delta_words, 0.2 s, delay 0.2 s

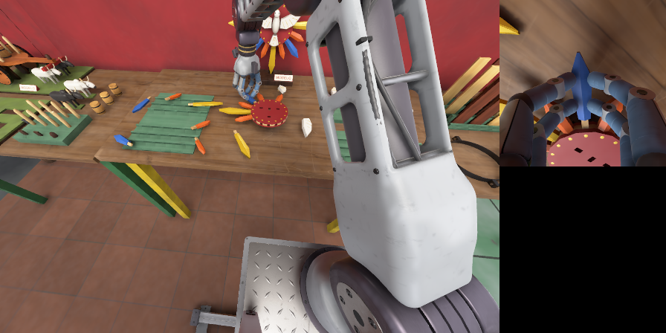R -10 398 639, -1 100 1, 81 0 59, 12, tips 18 -15 145, 18 13 145, -18 13 145, -18 -14 146. Base. Camera 1299, 0 83 56, 100 0 0

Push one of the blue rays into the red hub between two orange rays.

R right 8 near 9 tipaway 0 close 12t500529483i500460472m500460472r500541471 B500500500
